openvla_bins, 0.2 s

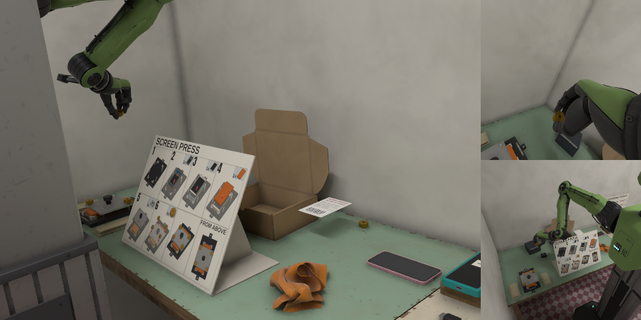R -347 -139 1421, 6 76 64, 33 -62 71, 16, tips 15 31 124, 24 62 125, 6 62 125, -10 42 56. Base. Camera 528, -10 -96 -26

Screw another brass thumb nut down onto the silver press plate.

128 128 128 128 128 128 4 129 128 128 128 127 128 128 128 128 128 128 128 140 128 147
